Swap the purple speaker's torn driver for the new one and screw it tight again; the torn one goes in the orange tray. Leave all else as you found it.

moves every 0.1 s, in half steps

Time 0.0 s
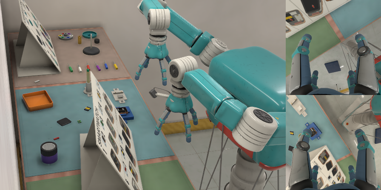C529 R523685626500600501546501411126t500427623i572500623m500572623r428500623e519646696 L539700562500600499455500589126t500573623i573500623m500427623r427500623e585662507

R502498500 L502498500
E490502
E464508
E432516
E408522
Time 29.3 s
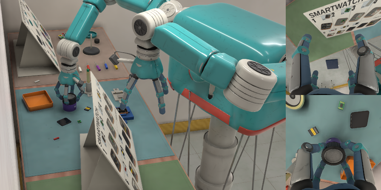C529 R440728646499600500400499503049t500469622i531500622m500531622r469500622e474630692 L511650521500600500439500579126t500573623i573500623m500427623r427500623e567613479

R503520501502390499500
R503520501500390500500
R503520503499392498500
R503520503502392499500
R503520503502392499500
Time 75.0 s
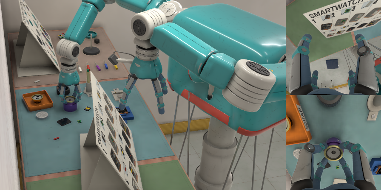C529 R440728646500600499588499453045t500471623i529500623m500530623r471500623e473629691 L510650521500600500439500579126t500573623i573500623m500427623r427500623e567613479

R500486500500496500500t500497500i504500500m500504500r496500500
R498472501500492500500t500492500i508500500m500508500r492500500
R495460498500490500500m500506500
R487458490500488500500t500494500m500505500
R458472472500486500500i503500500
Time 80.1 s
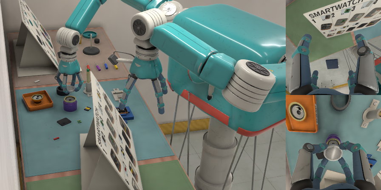C529 R441716646500600500596500474042t500472622i528500622m500527622r472500622e477623694 L510650521500600500439500579126t500573623i573500623m500427623r427500623e567613479

hold
hold
R502516499
R502534499
R503540501
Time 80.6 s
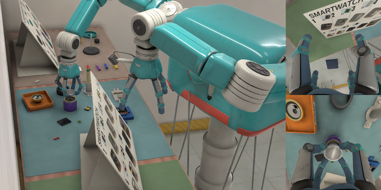C529 R440720646500600500596500474042t500472622i528500622m500527622r472500622e476625693 L510650521500600499439500579126t500573623i573500623m500427623r427500623e567613479

R503534501
R503524501
R504516499
R503508501
R501500502
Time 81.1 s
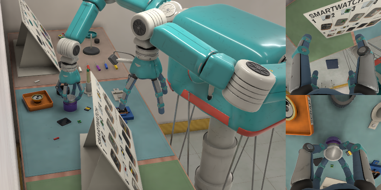C529 R441726646500600500596500474042t500472622i528500622m500527622r472500622e474629692 L510650521500600500439500579126t500573623i573500623m500427623r427500623e567613479

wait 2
Rt500505499i492500498m500493498r507500499
R500496500t500499500i499500500m500499500r501500500
Rt500498500i501500500m500501500r499500500
R501496502500498500500t500497500i503500500m500503500r498500500
R501488502500496500500t500497500i504500500m500504500r496500500
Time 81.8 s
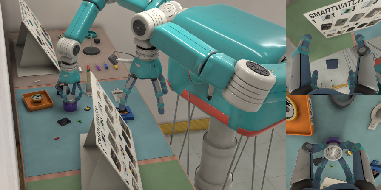C529 R441726646500600500597500475047t500469623i530500622m500529622r470500623e474628692 L510650521500600500439500579126t500573623i573500623m500427623r427500623e567613479

R502476499500494500500t500492500i509500500m500510500r491500500
R501468502498492501500t500490500i511500500m500512500r489500500
R499466507498490501500
R489466530500488500500m500506500r494500500
R478470557502488499500i503500501
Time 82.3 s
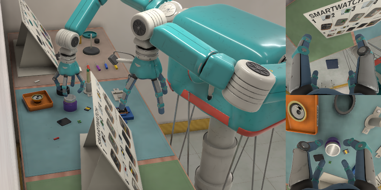C529 R439718650500600500599500483069t500459623i541500622m500541622r459500623e477624695 L510650521500600500439500579126t500573623i573500623m500427623r427500623e567613479

R471488577500490500500t500499501
R469510584500490500500m500501501
R468518586500488500500
R468518582500488500500
R476514568501492502500
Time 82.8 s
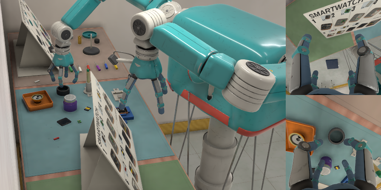C529 R430721672500600500600500493071t500458623i542500623m500542623r458500623e480623698 L510650521500600500439500579126t500573623i573500623m500427623r427500623e567613479

R483510548501494502500
R491504525500496500500
hold
R501498502
hold
R502502499
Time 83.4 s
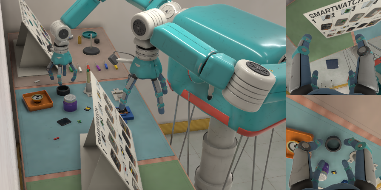C529 R428722677500600500600500496071t500458623i542500623m500542623r458500623e480624698 L510650521500600500439500579126t500573623i573500623m500427623r427500623e567613479

R503524501
R503546501
R503550501e481524484
R503544501
R502530499
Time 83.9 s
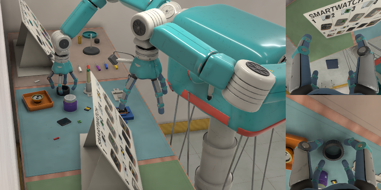C529 R429734677500600500600500495071t500458624i542500623m500542623r458500623e477629695 L510650521500600500439500579126t500573623i573500623m500427623r427500623e567614479

R503520501
R503508501
hold
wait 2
R501498502t500509500i491500500m500491500r508500501
R500500500t500504499i494500499m500494499r505500500
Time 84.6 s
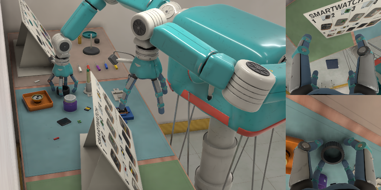C529 R429736677500600500600500495069t500459624i541500624m500541624r459500623e476631695 L510650521500600499439500579126t500573623i573500623m500427623r427500623e567613479

R500500500t500516496i477500494m500477494r523500495
Rt500505500i495500500m500495500r505500500
Ri496500501m500496501r504500501
Rt500510497i484500495m500485496r517500495
Rt500524490i465500483m500466484r535500483
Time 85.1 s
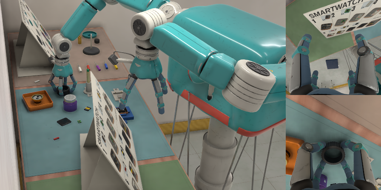C529 R429736677500600500600500495053t500467623i533500623m500533623r467500623e476631695 L510650521500600500439500579126t500573623i573500623m500427623r427500623e567614479

R501496502t500529485i460500475m500460476r541500475
R501486502t500525489i464500481m500465481r536500481
R502472499t500522491i468500484m500468484r532500484
R502464499t500520492i470500486m500470486r531500486
R501462502t500519492i471500486m500471486r529500486
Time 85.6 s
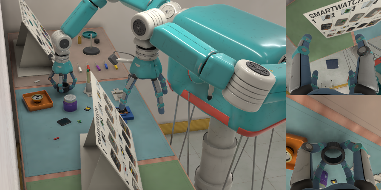C529 R429732677500600500600500496049t500468622i531500622m500531622r469500622e477628696 L510650521500600499439500579126t500573623i573500623m500427623r427500623e567614479

R501474502i472500487m500472487r529500487
Rt500519493i472500488
Ri472500487
hold
R500494500500498500500
R501474497500490500500
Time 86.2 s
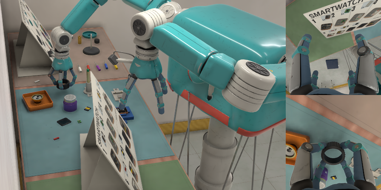C529 R429729677500600500600500496049t500468622i531500622m500531622r469500622e478627697 L510650521500600499439500579126t500573623i573500623m500427623r427500623e567614479

R503454492500482500500
R512442471500474500500
R520442449500468500500
R528458430500466500500
R532478418500464500500
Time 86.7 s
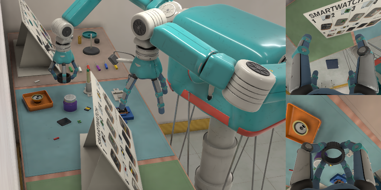C529 R433716666500600500598500521049t500468622i531500622m500531622r469500622e482621698 L510650521500600499439500579126t500573623i573500623m500427623r427500623e567613479

R535490415500464500500
R534492417498466501500
R529494432497472499500
R521494451499478498500
R510496477500488500500
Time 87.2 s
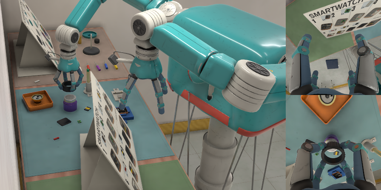C529 R440715648501600500589500546049t500468622i531500622m500531622r469500622e478623695 L510650521500600499439500579126t500573623i573500623m500427623r427500623e567614479

R504498494
hold
hold
hold
R501514502
R501530504
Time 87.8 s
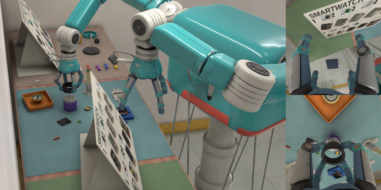C529 R441716646500600500587500549049t500468622i531500622m500531622r469500622e477624695 L510650521500600500439500579126t500573623i573500623m500427623r427500623e567613479

R503534503
R503528501
R503516501
R501504502
hold
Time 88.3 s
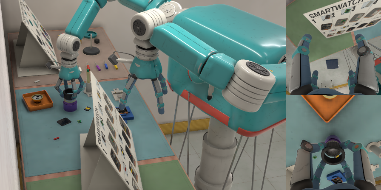C529 R441722647500600500587500549049t500468622i531500622m500531622r469500622e475627694 L510650521500600499439500579126t500573623i573500623m500427623r427500623e567614479

hold
R500498500
R500504500
R503508501
R503508501
R503508501
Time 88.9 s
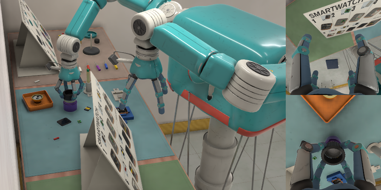C529 R441724647500600500587500549049t500468622i531500622m500530622r469500622e475627693 L510650521500600500439500579126t500573623i573500623m500427623r427500623e567613479

R503512501
R501496502
hold
hold
hold
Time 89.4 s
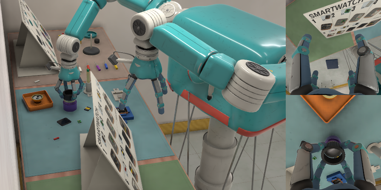C529 R440724647500600500587500549049t500468622i531500622m500530622r469500622e475627693 L510650521500600500439500579126t500573623i573500623m500427623r427500623e567614479

hold
hold
R502500499
R502502499
R503502501
hold
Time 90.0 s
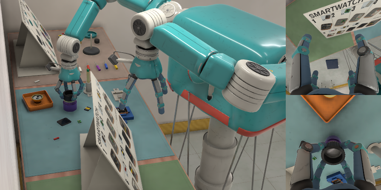C529 R441724647500600500587500549049t500468622i531500622m500530622r469500622e475628693 L510650521500600499439500579126t500573623i573500623m500427623r427500623e567614479

hold
hold
R501500502
R501504502
R502508499
R502508499
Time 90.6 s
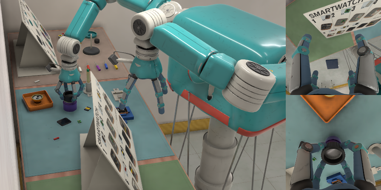C529 R441725646500600500587500549049t500468622i531500622m500530622r469500622e475628693 L510650521500600500439500579126t500573623i573500623m500427623r427500623e567613479

R503512501
R501498502
hold
hold
hold
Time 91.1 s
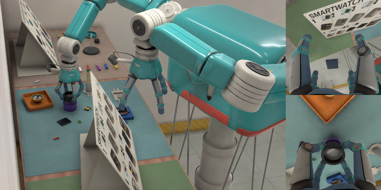C529 R441725646500600500587500549049t500468622i531500622m500530622r469500622e475628693 L510650521500600500439500579126t500573623i573500623m500427623r427500623e567614479

hold
R501496502
R501498502i471500486
R503500501
hold
R501500502
hold
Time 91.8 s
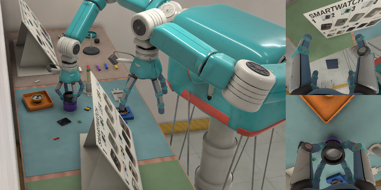C529 R441726647500600500587500549049t500468622i531500622m500530622r469500622e475629693 L510650521500600499439500579126t500573623i573500623m500427623r427500623e567613479

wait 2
R500502500
R500506500
R500510500
R503512501
R501498502m501471486
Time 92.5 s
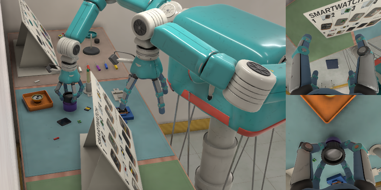C529 R440726646499600499587501549049t500468622i531500622m500531622r469500622e474629693 L510650521500600500439500579126t500573623i573500623m500427623r427500623e567613479

hold
hold
hold
hold
hold
R503502501
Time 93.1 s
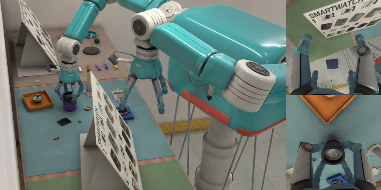C529 R440726646500600500587500549049t500468622i531500622m500530622r469500622e474629693 L510650521500600500439500579126t500573623i573500623m500427623r427500623e567614479

R503504501
hold
hold
R501502502
R501496502
R501494502
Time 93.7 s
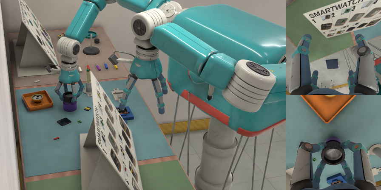C529 R440726646500600499587500549049t500468622i531500622m500530622r469500622e474629693 L510650521500600500439500579126t500573623i573500623m500427623r427500623e567614479

hold
R500498500
R502504499
R502508499
R500508500
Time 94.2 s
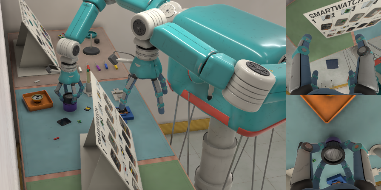C529 R440727646500600500587500549049t500468622i531500622m500530622r469500622e474629692 L510650521500600500439500579126t500573623i573500623m500427623r427500623e567614479

R501508502
R503508501
R503510501
R501498502
hold
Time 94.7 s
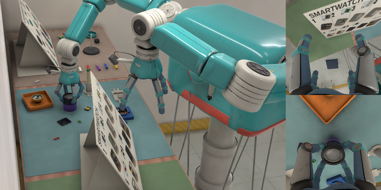C529 R440727646500600500587500549049t500468622i531500622m500530622r469500622e474630692 L510650521500600499439500579126t500573623i573500623m500427623r427500623e567614479

hold
hold
hold
hold
R504506500t500520492i470499486m501471486r530499486
R504512500
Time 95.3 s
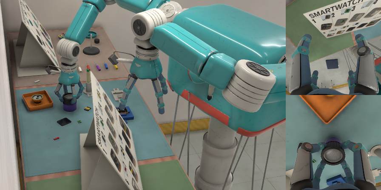C529 R440728646500600500587500549049t500468622i531500622m500530622r469500622e474630692 L510650521500600500439500579126t500573623i573500623m500427623r427500623e567613479

R505516502500504500500
R505520502499512498500
R505520502499536498500t500521492r531500486
R505520502501564497500t500522491i468500485m500469486r532500485
R505520502500586496500
